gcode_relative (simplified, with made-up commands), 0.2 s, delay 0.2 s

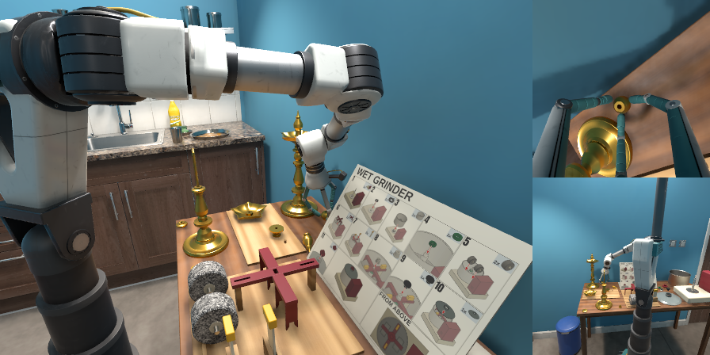R 625 -420 21, 32 -12 -94, -81 48 -34, 36, tips 0 -26 199, 20 12 199, -21 12 198. Base. Camera -297 -559 509, 87 34 -35, 34 -94 -5

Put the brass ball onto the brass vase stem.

G91 G1 X0.0 Y0.0 Z0.0 A0.0 B0.0 C0.0 S21.3
M100 (thumb) 0.0 8.9 -1.9
M100 (index) -13.3 -7.7 -3.6
M100 (middle) 13.3 -7.5 -3.6
